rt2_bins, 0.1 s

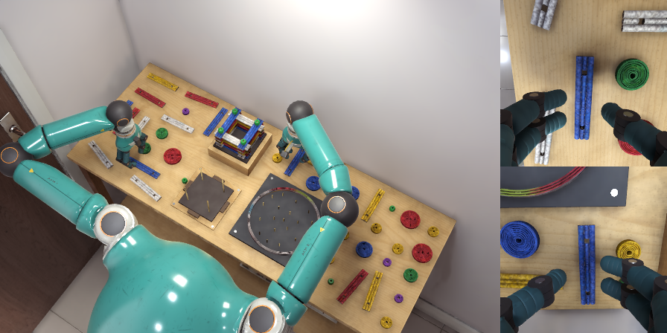R 605 -15 73, 1 1 -100, -5 100 1, 31, tips 0 -25 146, 12 23 147, -12 23 147. L 345 406 66, -1 0 -100, 100 -1 -1, 32, tips 0 25 145, 12 -24 146, -12 -24 146. Base. Camera -188 -398 1612, 39 27 -88, 54 -84 -2

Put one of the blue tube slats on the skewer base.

0 128 128 128 128 128 128 191 128 128 128 128 128 128 128 128 128 128 127 127 128 128 128 191 128 128 128 128 128 128 128 128 128 128 128 128
